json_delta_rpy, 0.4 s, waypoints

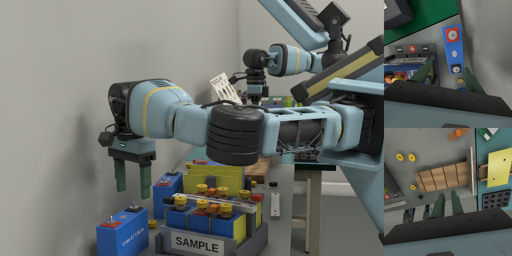R 448 -363 194, 0 1 -100, 18 -98 -1, 16. L 521 414 157, 0 0 -100, 92 -38 0, 74. Base. Camera -34 1432 511, 37 -91 -18, -93 -37 -2

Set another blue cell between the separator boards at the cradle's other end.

{"right": {"position": {"x": 7.9, "y": -34.8, "z": 5.6}, "rotation": {"roll": -0.3, "pitch": -0.1, "yaw": 0.0}}, "left": {"position": {"x": 15.4, "y": 2.5, "z": -12.2}, "rotation": {"roll": 0.0, "pitch": 0.1, "yaw": 15.9}}, "base": {"forward": -0.1, "left": -0.2, "turn_left": 0.0}}
